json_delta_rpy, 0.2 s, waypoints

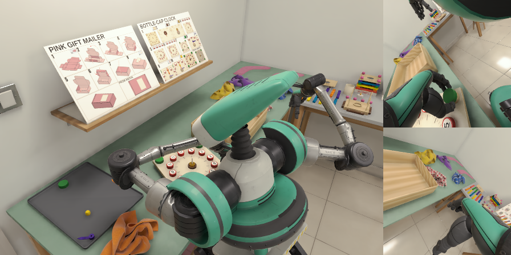R 223 -587 206, 1 2 -100, 65 -76 -1, 96, tips 15 -12 123, 21 106 124, 4 106 125, -13 107 122, -28 104 102. L 276 -167 69, -1 1 -100, -9 100 1, 31, tips 15 -23 124, 24 -69 125, 6 -69 125, -10 -42 56, -22 -42 51. Base. Camera -239 528 824, 61 -57 -55, -68 -73 1

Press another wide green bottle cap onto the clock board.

{"right": {"position": {"x": -0.1, "y": 0.0, "z": 0.2}, "thumb": {"thumb_x": -0.1, "thumb_y": 0.0, "thumb_z": 0.0}}, "left": {"position": {"x": 0.2, "y": -0.1, "z": -0.3}, "grip": 0.17, "thumb": {"thumb_x": 2.9, "thumb_y": -25.6, "thumb_z": -7.9}, "index": {"index_x": -2.0, "index_y": 14.6, "index_z": -3.9}, "middle": {"middle_x": -0.5, "middle_y": 12.7, "middle_z": -5.1}, "ring": {"ring_x": -0.2, "ring_y": -0.2, "ring_z": -0.3}, "little": {"little_x": 0.7, "little_y": 0.9, "little_z": 0.6}}}
